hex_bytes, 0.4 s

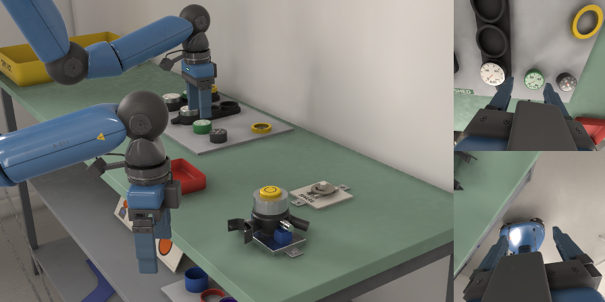R -135 519 874, 0 100 0, -11 0 -99, 94. L -89 499 1510, 0 100 0, 44 1 -90, 64. Base. Camera 564, -2 38 93, 100 4 0

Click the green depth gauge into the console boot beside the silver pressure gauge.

8008008008008008000007FC883821800800800519800800800
